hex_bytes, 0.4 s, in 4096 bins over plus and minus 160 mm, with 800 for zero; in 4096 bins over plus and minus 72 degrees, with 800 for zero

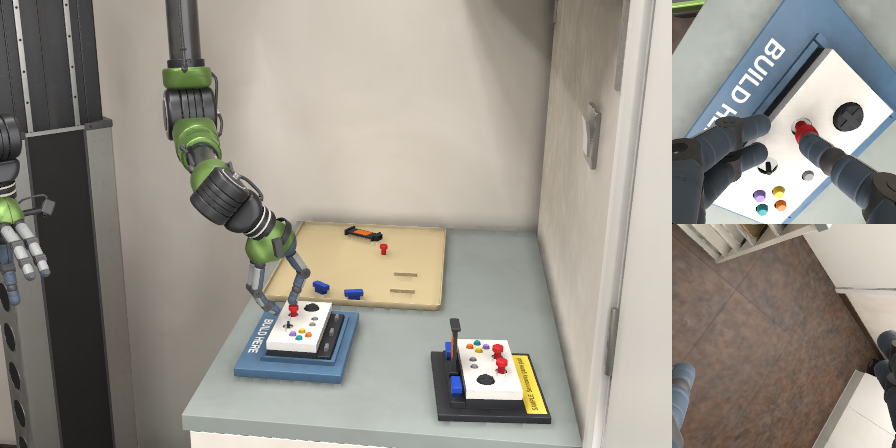R -494 531 1270, 37 81 -45, 52 -58 -63, 126, tips 0 -75 146, 12 74 147, -12 74 147. L -95 622 1409, 15 99 6, 89 -17 43, 21, tips 0 20 144, 12 -18 146, -12 -19 146. Base. Camera 1534, 0 32 95, 100 0 0

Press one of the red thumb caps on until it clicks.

80180880B8008008000008008008008008008008008008008368856A98038047E3D6B8007FC80F800800800800800800800800800
